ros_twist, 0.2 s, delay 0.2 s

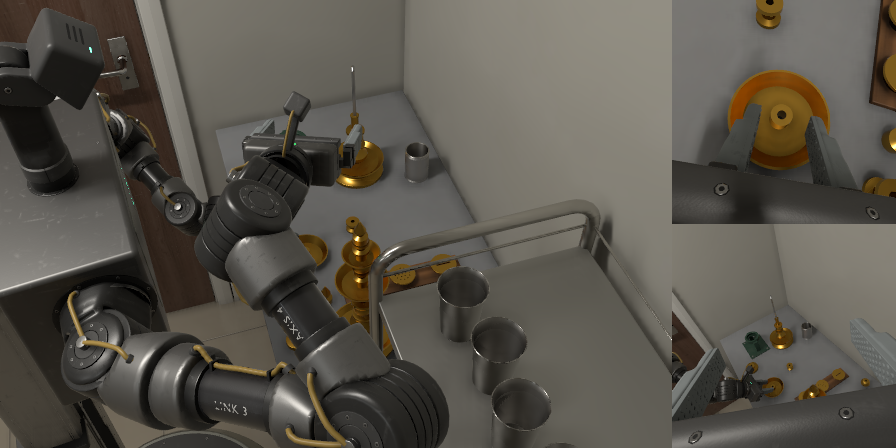R 392 -89 1433, 51 79 -35, 85 -53 5, 110. L 429 258 813, 69 0 -72, 0 -100 0, 40. Base. Camera 177 -844 2112, 20 64 -74, 93 -35 -5

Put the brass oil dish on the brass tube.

right_twist: {linear: {x: 0.000, y: 0.000, z: 0.000}, angular: {x: 0.00, y: 0.00, z: 0.00}}
right_gripper: {position: 0.110}
left_twist: {linear: {x: 0.048, y: 0.003, z: -0.078}, angular: {x: 0.00, y: 0.00, z: 0.00}}
left_gripper: {position: 0.040}
cmd_vel: {linear: {x: 0.000, y: 0.000}, angular: {z: 0.00}}
